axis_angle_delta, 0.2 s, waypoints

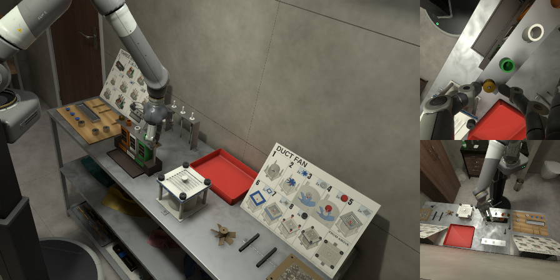R 305 -459 175, 0 0 -100, 100 -9 0, 31, tips 0 -28 176, 30 123 158, 0 26 178, -30 124 157. Base. Camera -779 -708 978, 82 2 -57, 11 -99 13

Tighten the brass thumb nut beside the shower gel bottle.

position: -0.1 0.1 -0.1; rotation: 0.00 0.00 1.00 23.0; gripper: 3.0; thumb: 0.0 -0.1 0.0; index: 0.0 0.1 -0.1; middle: 0.0 0.0 0.0; ring: 0.0 0.0 0.0
base: 0.0 0.0 0.0
